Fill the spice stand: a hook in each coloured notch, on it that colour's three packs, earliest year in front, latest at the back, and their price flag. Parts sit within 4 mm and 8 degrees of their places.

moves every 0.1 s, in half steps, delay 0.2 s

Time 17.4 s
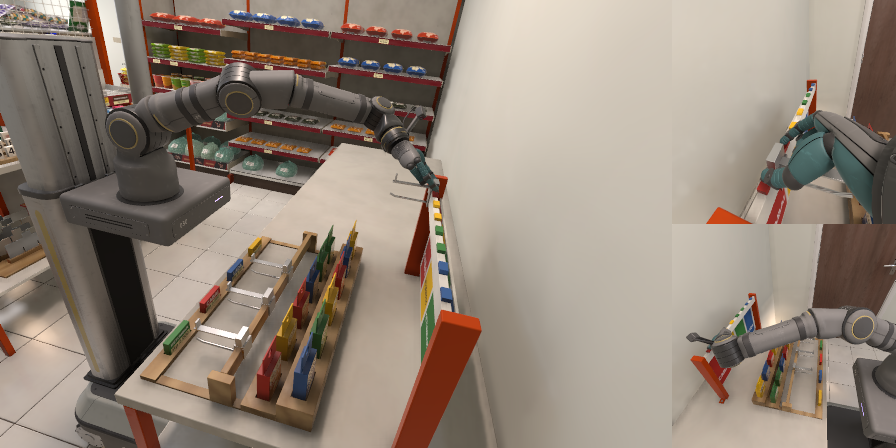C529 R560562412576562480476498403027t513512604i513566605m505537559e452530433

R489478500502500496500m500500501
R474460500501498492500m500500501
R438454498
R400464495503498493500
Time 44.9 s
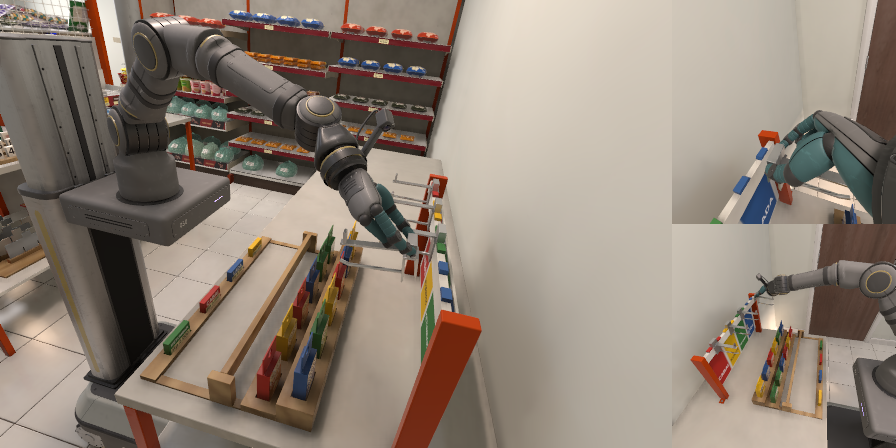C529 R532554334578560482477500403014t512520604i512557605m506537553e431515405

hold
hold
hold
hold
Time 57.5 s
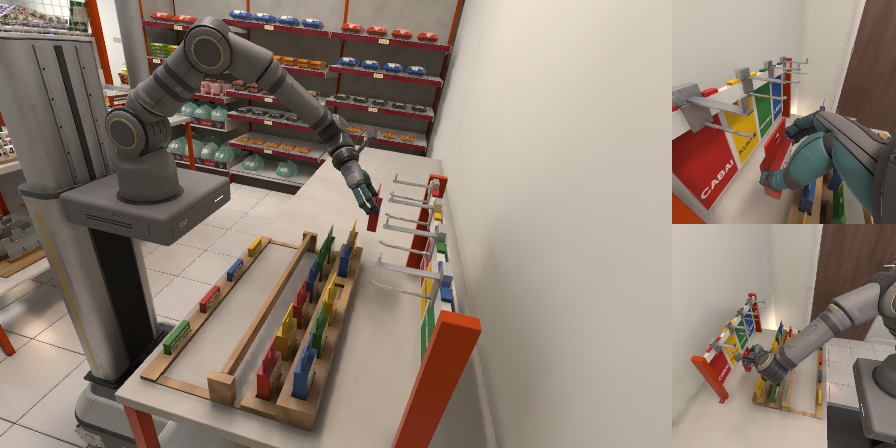C529 R533581418568571483477500403045t513510604i518568605m503568605e440511432

hold
R501500498
hold
R502500496
R514498493502500501500
R528498490
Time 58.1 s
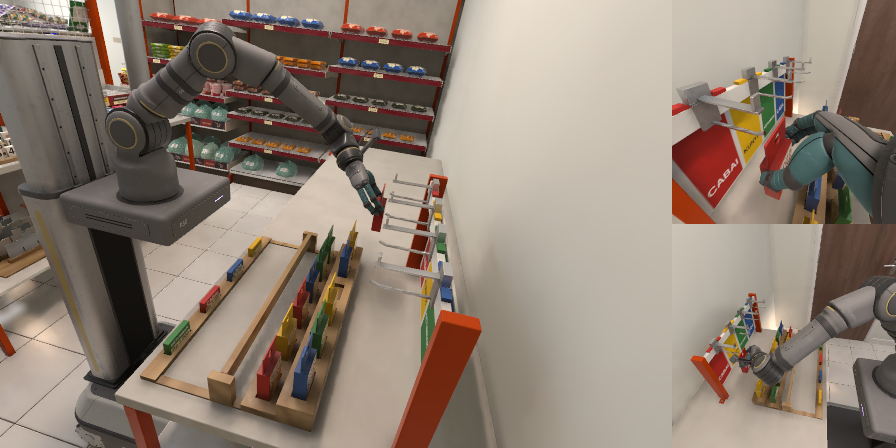C529 R534581418569571484477500403045t513510604i518568605m503568605e440512432

R540502488
R544506488
R541506491
R534506490
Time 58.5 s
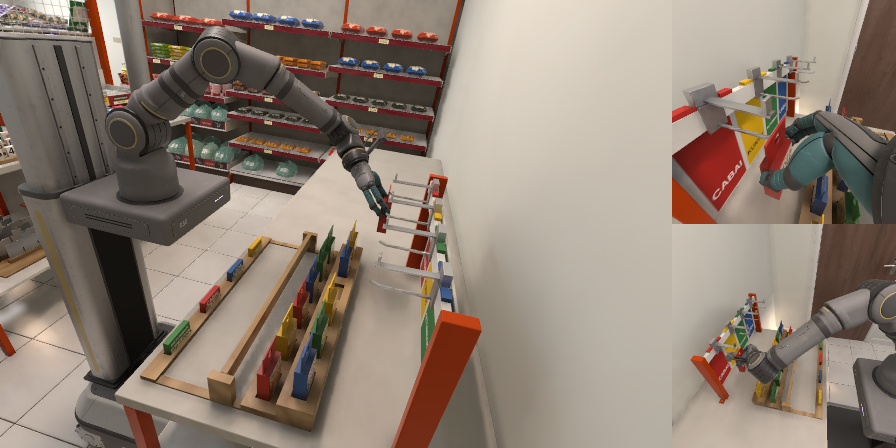C529 R539581417568571484477501403045t513510604i518568605m503568605e443516432

hold
R511502494
hold
R501500498t502512499i499494500
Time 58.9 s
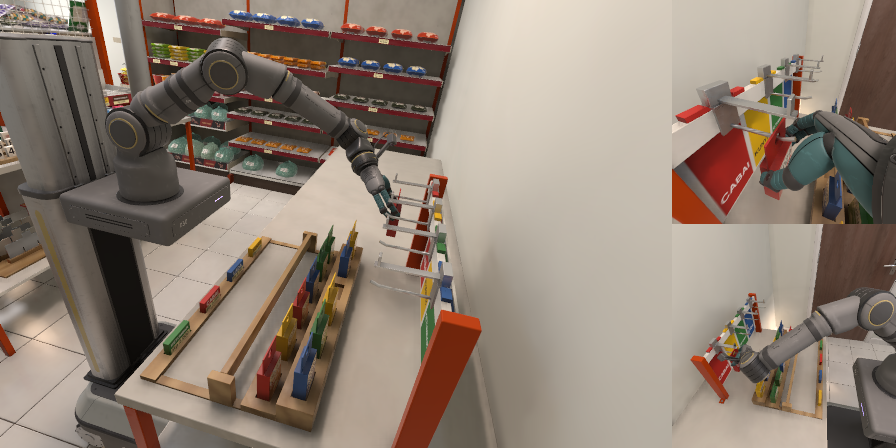C529 R544582416568571484477501403045t513510604i518568605m503568605e446519432

hold
hold
Rt500506500i500497500m500497500
R500500500t499500500i501500500m501500500
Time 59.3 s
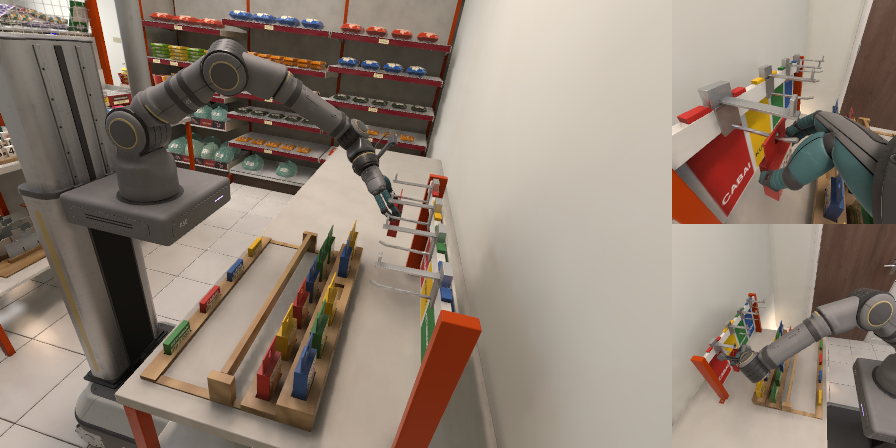C529 R544582416568571484477501403045t514510605i517568605m503567605e446519432

Rt499499500i501501500m500501500
Rt499499500i500502500m500502500
R501500498t500498500i500502500m500502500
Rt500497500i500503500m500503500
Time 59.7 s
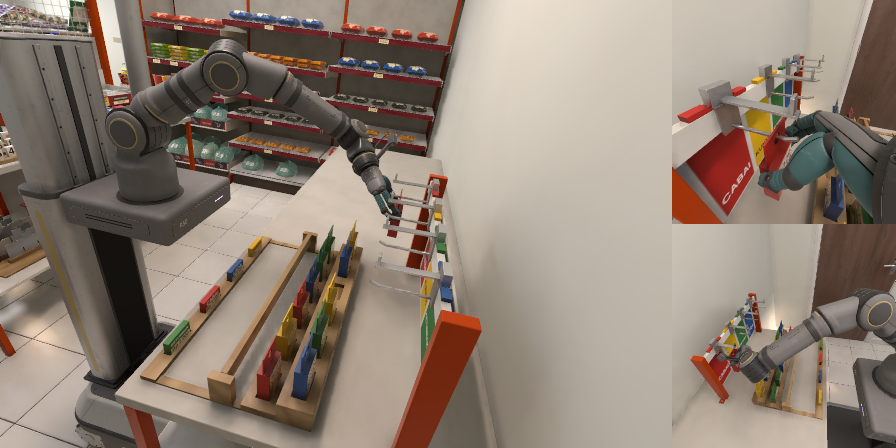C529 R544582416568571484477501403049t513508605i518569605m503569605e446519432

Rt500494500i500507500m500507500
Ri500506500
hold
Rt500499500
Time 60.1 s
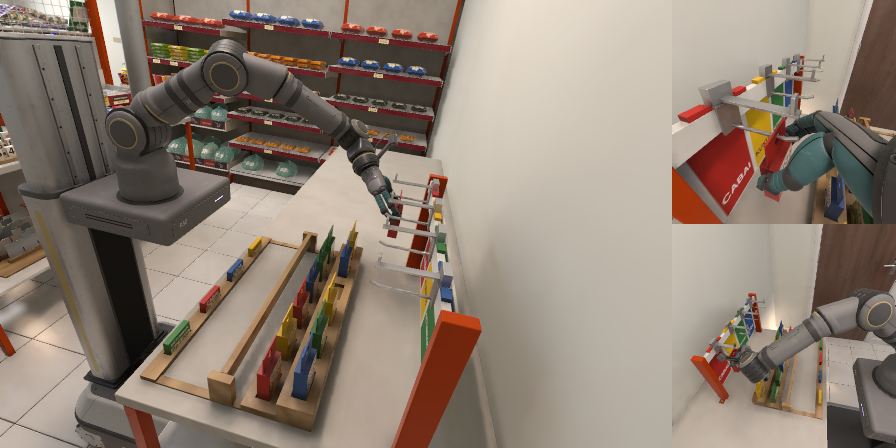C529 R544582416568571484477501403059t513503605i518575605m503575605e446520432

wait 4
R499500497
hold
hold
R499498497
hold
hold
R477492503
R452486506
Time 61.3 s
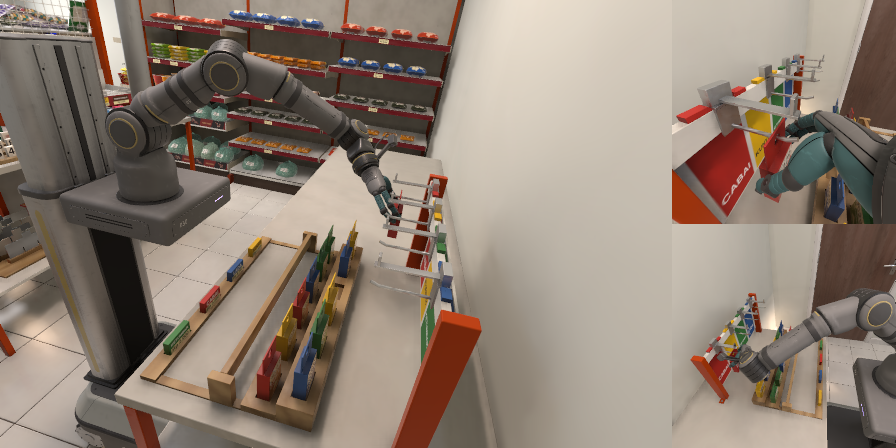C529 R544582416568571484477501403062t513502605i518576605m503576605e446519432

R422482496
R403486477
R397500444
R399516415e432444470
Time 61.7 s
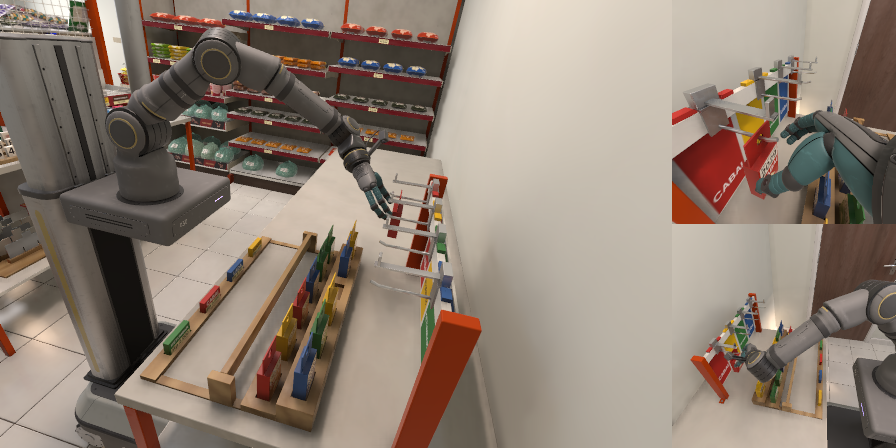C529 R535580416569571484477501403062t513502605i518576605m503576605e440512431

R402528392
R404532382
R405534378
R407534379
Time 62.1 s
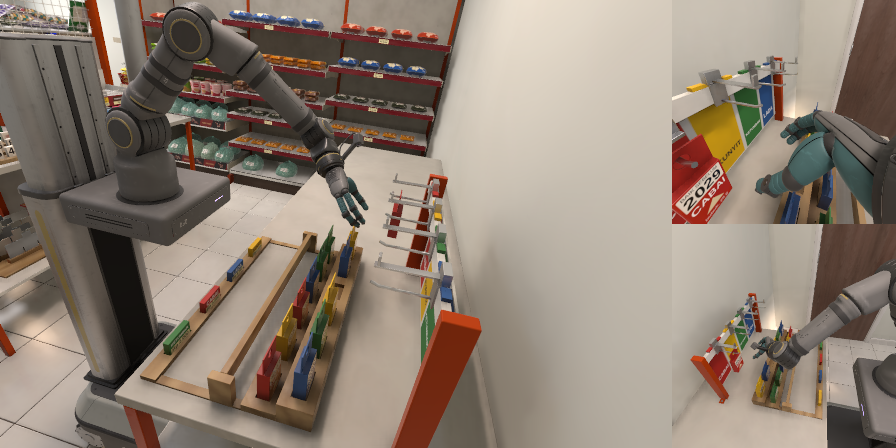C529 R519583402569571484477500403062t513502605i518576605m503576605e430504427

R407540379
R409548386
R415568406
R429584431
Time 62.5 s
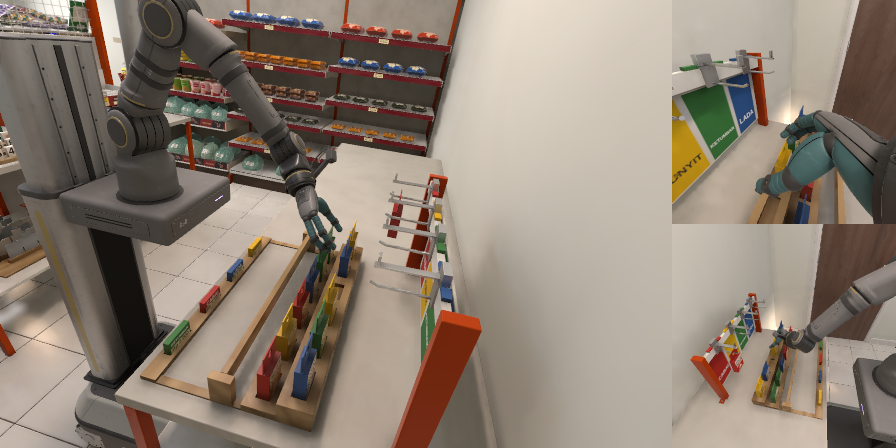C529 R505589384569571484477500403062t513502605i518576605m503576605e423501424

R450586460500500500500
R467574480
R483548493
R492526499
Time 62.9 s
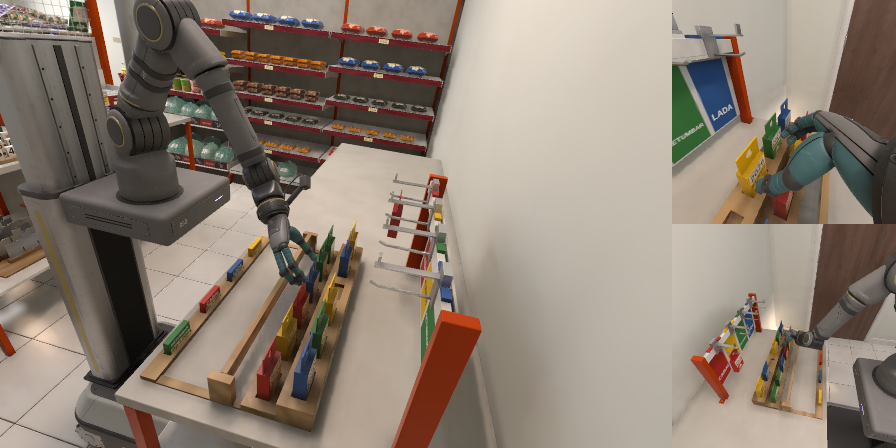C529 R495601375569571484477500403062t513502605i518576605m503576605e426504418

hold
hold
hold
R501500498
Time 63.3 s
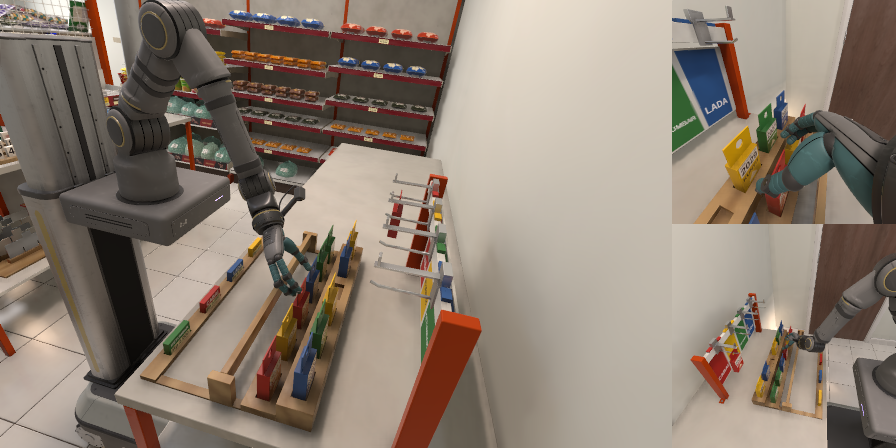C529 R494604375569571484477500403062t513502605i518576605m503576605e428505417

R501502498
R501518498
R500538500
R500560500
R502574501
R502572501
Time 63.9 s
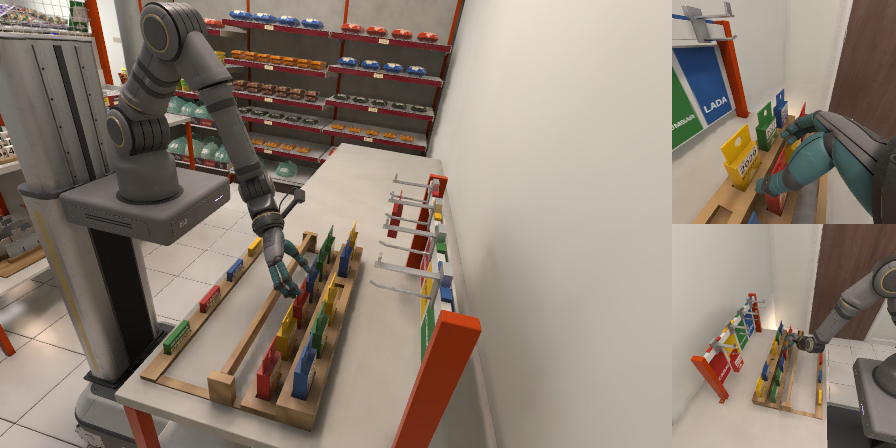C529 R494608375569571484477500403062t513502605i518576605m503576605e430508415

R502560501t500502500i500497500m500497500
R500540500t500508500i500492500m500492500
Rt500501500i500499500m500499500
Rt500506500i500497500m500498500
